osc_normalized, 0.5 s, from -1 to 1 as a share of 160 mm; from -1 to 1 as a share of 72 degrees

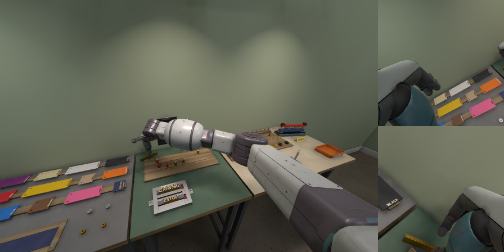R 902 -12 59, 3 1 -100, 98 18 3, 11, tips 21 36 154, 23 80 155, 9 54 93. L 561 378 478, 0 0 -100, -100 0 0, 119, tips 22 14 152, 30 -130 154, 6 -130 154. Camera 212 -32 596, 82 -31 -48, -35 -94 0

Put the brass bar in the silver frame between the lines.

[0.007, -0.004, -0.035, 0.000, 0.000, 0.000, 0.91, 0.000, 0.025, -0.003, 0.002, -0.030, -0.003, 0.000, 0.000, 0.000, 0.000, 0.000, 0.000, 0.000, 0.000, 0.000, -1.00, 0.000, 0.000, 0.000, 0.000, 0.000, 0.000, 0.000, 0.000, 0.000]
